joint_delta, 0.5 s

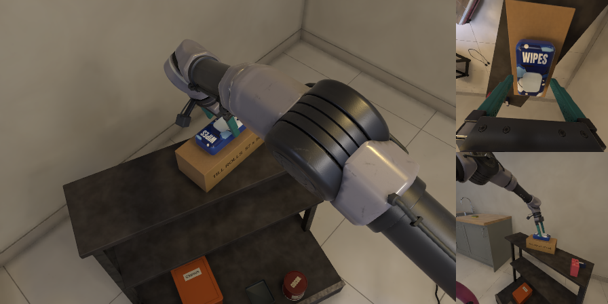R joints -49 66 -22 56 -16 68 64, 863 337 133, 22 -21 -95, 70 71 0, 80. Camera 227 314 871, 59 1 -80, -2 -100 -3

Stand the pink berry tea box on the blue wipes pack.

R557418553600492435327478
